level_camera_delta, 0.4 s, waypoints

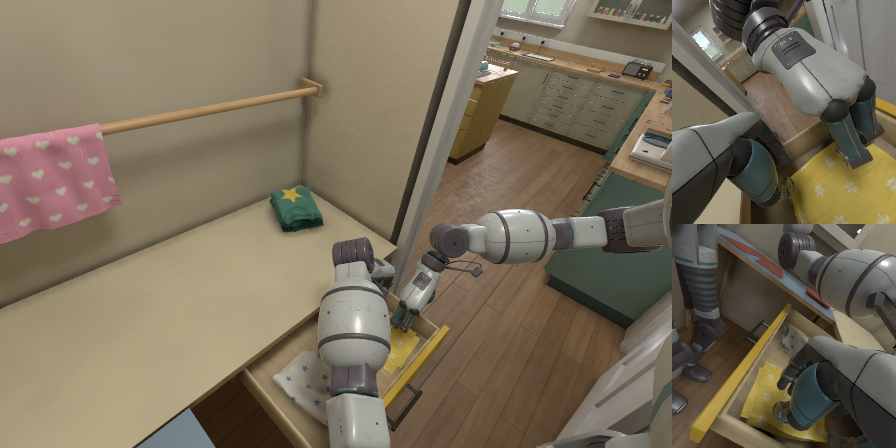R 286 746 554, -2 100 -1, -70 -2 -72, 21, tips 22 37 153, 30 78 155, 6 79 154. L 199 746 632, 0 100 2, -69 1 -73, 26, tips 21 -38 153, 30 -78 154, 5 -90 157. Base. Camera 1526, 7 61 79, 99 -12 0

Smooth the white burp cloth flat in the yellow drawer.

R499498498500500500501t500500500i500501500m500500500 L499498499500500500494t500500500i500500500m500511498 B500500500
